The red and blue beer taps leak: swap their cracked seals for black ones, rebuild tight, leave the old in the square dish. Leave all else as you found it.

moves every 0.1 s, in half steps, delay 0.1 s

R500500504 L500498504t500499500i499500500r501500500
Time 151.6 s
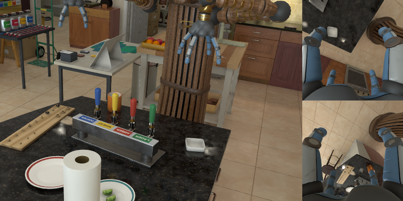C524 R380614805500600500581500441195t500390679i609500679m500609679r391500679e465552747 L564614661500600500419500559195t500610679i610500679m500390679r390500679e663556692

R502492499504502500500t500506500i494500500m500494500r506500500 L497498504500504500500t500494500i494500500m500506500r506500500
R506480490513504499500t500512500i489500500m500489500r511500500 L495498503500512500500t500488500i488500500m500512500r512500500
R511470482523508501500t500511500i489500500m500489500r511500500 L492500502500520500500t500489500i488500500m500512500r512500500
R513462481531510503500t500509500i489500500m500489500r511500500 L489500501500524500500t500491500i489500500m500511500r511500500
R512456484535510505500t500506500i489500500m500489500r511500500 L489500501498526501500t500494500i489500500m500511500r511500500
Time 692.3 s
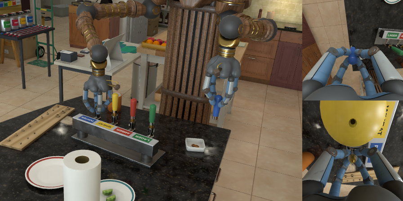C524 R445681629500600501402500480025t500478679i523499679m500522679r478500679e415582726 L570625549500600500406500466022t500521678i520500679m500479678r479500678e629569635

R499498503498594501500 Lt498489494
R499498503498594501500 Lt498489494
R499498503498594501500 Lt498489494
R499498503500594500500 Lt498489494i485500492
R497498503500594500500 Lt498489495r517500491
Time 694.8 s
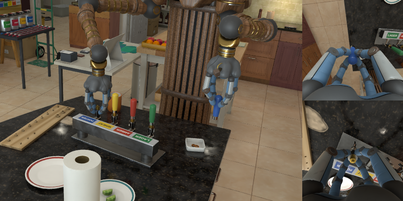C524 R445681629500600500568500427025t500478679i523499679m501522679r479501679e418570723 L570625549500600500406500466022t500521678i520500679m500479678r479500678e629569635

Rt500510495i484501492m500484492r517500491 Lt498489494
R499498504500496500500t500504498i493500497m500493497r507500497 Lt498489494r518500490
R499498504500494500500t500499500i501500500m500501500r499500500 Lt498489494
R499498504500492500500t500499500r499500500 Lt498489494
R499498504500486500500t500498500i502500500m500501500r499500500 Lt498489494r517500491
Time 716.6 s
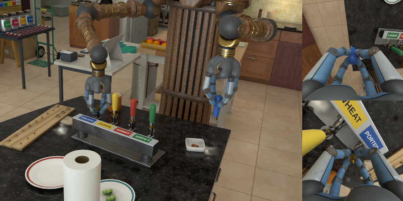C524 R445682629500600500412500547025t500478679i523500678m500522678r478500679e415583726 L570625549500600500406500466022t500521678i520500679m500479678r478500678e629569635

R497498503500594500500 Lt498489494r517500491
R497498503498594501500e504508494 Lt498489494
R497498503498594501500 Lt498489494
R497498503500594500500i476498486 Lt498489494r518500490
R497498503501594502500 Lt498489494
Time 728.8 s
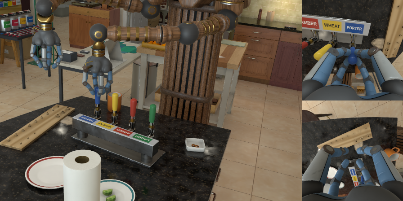C524 R377640660500600500600500509042t500469679i531500679m501531678r469500679e397560764 L444658629500600500407500463022t500521678i520500679m500479679r478500678e547584654

Lt498489494
Lt498489494
Lt498489494
Lt498491495i487501493m500513493r515500492
L505490503501498502500t499497498i495500497m500505497r506500497
L505490503501494502500t500501500i501500500m500499500r499500500
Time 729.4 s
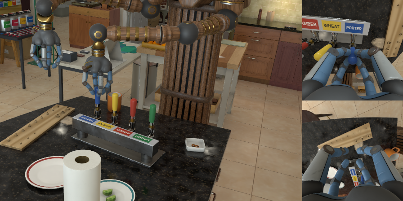C524 R377640660500600500600500509042t500469679i531500679m501531678r469500679e397559764 L444658629501600500407501463023t500521678i520500679m500479679r478500678e547584654

L504490501500490500500t500501500i501500500m500499500r499500500
L505492503498486501500t500501500i501500500m500499500r499500500
L505498503500472500500t500502499i502500499m500498499r498500499
L504500501500454500500t500503499i503500499m500497499r497500499
L503500501500434500500e483504512
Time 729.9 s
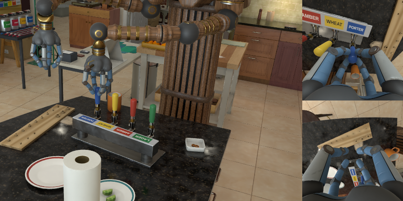C524 R377640661500600500600500509042t500469679i531500679m501531678r469500679e397559764 L444657629500600500415500447028t500524678i523500679m500476679r475500679e547584654

L505500503500416500500t500502500i504500500
L505498503500408500500t500501501e484500509
L505500503500406500500t500501501
L503498503500406500500r500500501
L505498503500406500500e489506510
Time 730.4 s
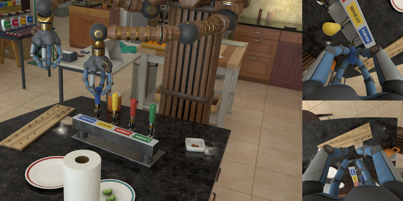C524 R377640660500600500600500509042t500469679i531500679m501531678r469500679e397560764 L444657629500600500482500402034t500527678i527500679m500473678r473500678e547584654

L505498503500406500500
L504498501500406500500e482500510
L504500501500406500500
L503496501500406500500
L503498503500406500500e485502511
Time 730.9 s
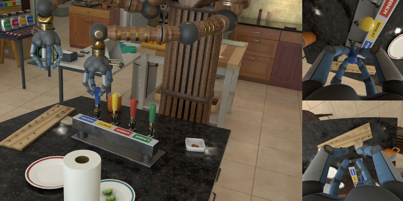C524 R377640660500600500600500509042t500469679i531500679m501531678r469500679e397560764 L444657629500600500566500425034t500527679i528500679m500473678r473500679e547584654

L505500503500408500500
L505498503500408500500
L505500503500406500500e489506510
L503498501500406500500
L504496501500406500500e489502510
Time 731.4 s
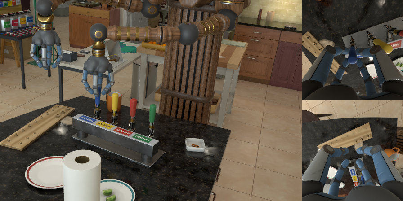C524 R377640661500600500600500509042t500469679i531500679m501531678r469500679e397559764 L444658629500600500600500505034t500527679i528500679m500473678r473500679e547585654

L505498503500406500500
L504498501500406500500e489502510
L505498503500406500500
L504496501498406501500
L503498503500408500500e487504511
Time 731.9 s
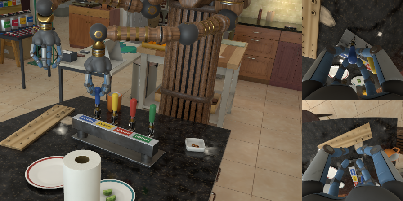C524 R377640661500600500600500509042t500469679i531500679m501531678r469500679e397559764 L444657629500600500558500582034t500527679i528500679m500473678r473500679e547585654

L503500503500408500500
L504498501500406500500
L505498503501406502500e487502506
L504500501498406501500
L504498501498406501500
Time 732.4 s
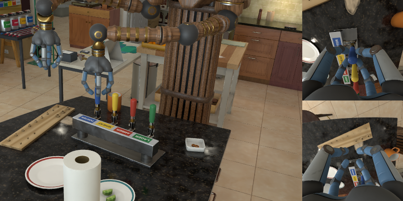C524 R377640660500600500600500509042t500469679i531500679m501531678r469500679e397560764 L444658629500600500472500596034t500527679i528500679m500473678r473500679e547585654

L505500503500406500500e487504511
L505498503500406500500
L503496503500406500500
L505500503500414500500e490504509
L504498501498446501500
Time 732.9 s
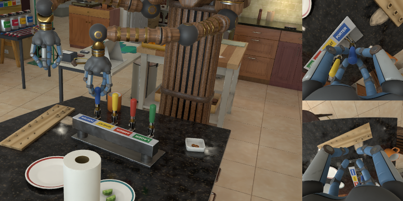C524 R377640661500600500600500509042t500469679i531500679m501531678r469500679e397559764 L444658629501600501407500538034t500527679i528500679m500473678r473500679e546586654

hold
hold
hold
L503498503
hold
L503498503
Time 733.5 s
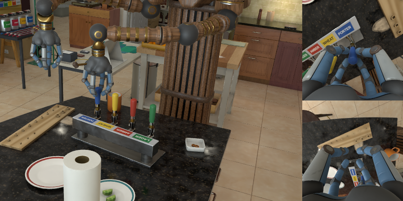C524 R377640661500600500600500509042t500469679i531500679m501531678r469500679e397559764 L444658629501600500403501523034t500527679i528500679m500473678r473500679e547585654

L503498503
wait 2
L505498503501502502500t500498500i498500500m500502500r504500499
L505498503501506502500t500496500i496500500m500504500r506500499
L504498501500510500500t500496500i496500500
L503498503500516500500t500496500i495500500m500504500r504500500
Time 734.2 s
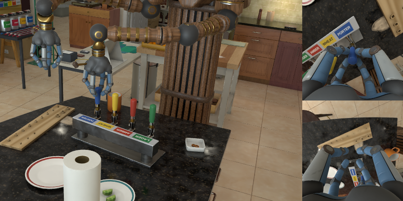C524 R377640660500600500600500509042t500469679i531500679m501531678r469500679e397559764 L444658629500600500403500526029t500524679i525500679m500476679r477500678e547586654

L503498503500530500500t500496500i495500500m500504500r504500500
L503498503500548500500t500496500i500499500m500501500r501500500
L503498503500568500500t500497498i494500497m500506497r506500497
L504498501501584502500t500493495i487500493m500512493r512500493e490500507
L504498501501592502500t500489493i482501490m500518490r518500490
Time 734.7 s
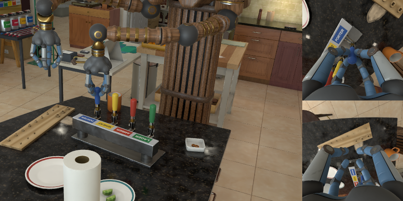C524 R377640661500600500600500509042t500469679i531500679m501531678r469500679e397559764 L444658630500600500425500566024t500521679i523500679m500478679r479500679e546586654

L504496501500594500500r516499491
L505496503500594500500m501516491e487500511
L505496503498594501500
L505496503498594501500e490498507
L505496503500594500500
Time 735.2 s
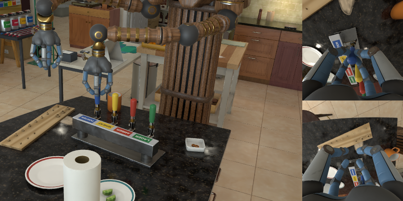C524 R377640661500600500600500509042t500469679i531500679m501531678r469500679e397559764 L444658629500600500505500600022t500521678i522500678m500479678r480500678e547586654

L504496501500594500500
L503496501500594500500e483500512
L503496501500594500500
L505496503500594500500
L505496503500594500500e490498509
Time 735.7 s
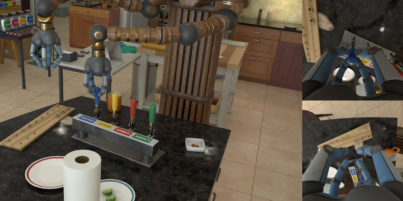C524 R377640660500600500600500509042t500469679i531500679m501531678r469500679e397559764 L444658629500600500582500558022t500521678i522500678m500479678r480500678e547585654

L505496503500594500500
L504496501500594500500
L503496503501594502500e486502509
L503496503501594502500
L505496503498594501500
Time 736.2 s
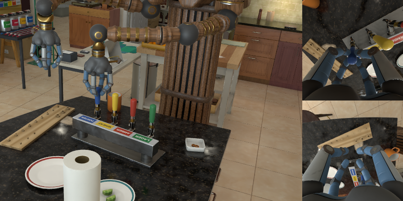C524 R377640660500600500600500509042t500469679i531500679m501531678r469500679e397559764 L444658629500600501596500471022t500521678i522500678m500479678r480500678e547585654

L505496503498594501500e488496508
L505496503500594500500
L503496501500594500500
L503496503501594502500
L505496503501594502500e492502507
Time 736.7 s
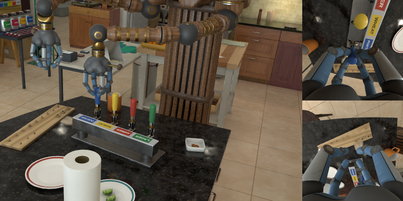C524 R377640660500600500600500509042t500469679i531500679m501531678r469500679e397559764 L444658629500600500537500407022t500521678i522500678m500479678r480500678e547585654

L506496500500592500500
L505496503500592500500e487496511
L503496503501594502500
L504496501501594502500
L505496503498594501500
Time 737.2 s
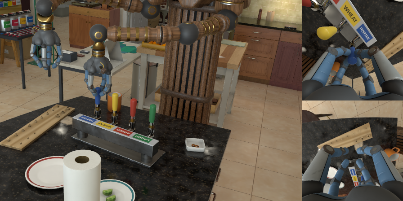C524 R377640661500600500600500509042t500469679i531500679m501531678r469500679e397560764 L444658629500600500450500413022t500521678i522500678m500479678r480500678e547584654

L505496503498594501500e486500509
L505496503500584500500
L504496501500550500500
hold
hold
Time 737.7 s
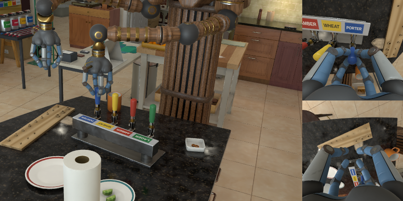C524 R377640661500600500600500509042t500469679i531500679m501531678r469500679e397559764 L444658629500600500407500464022t500521678i522500678m500479678r480500678e547585654

hold
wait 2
L507494502
hold
L504494501
L504494501
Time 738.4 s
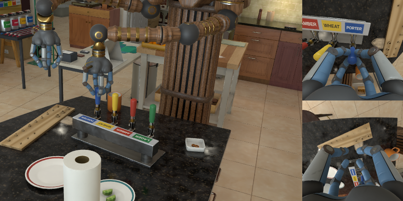C524 R377640660500600500600500509042t500469679i531500679m501531678r469500679e397559764 L445658629500600500407500463022t500521678i522500678m500479678r480500678e547585654

hold
Lt500493496i489500494m500511494r511499494
L505494503500498500500t500498499i497500498m500503498r503500498
L505494503500494500500t500501500i501500500m500499500r499500500
L505494503500490500500t500501500i501500500m500499500r499500500
L504496501500484500500t500502500i501500500m500498500r498500500
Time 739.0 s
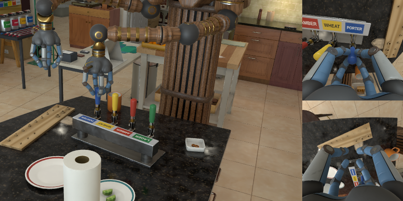C524 R377640660500600500600500509042t500469679i531500679m501531678r469500679e397559764 L445658629500600500408500461025t500522678i523500678m500477678r479500678e547585654

L504496501500468500500t500502500i502500500e485498511
L505498503500450500500t500503499m500498499r498500499
L503498503500430500500i502500500m500498500
L503500503500414500500t500501500m500499500e487504511
L505498503500408500500r498500500
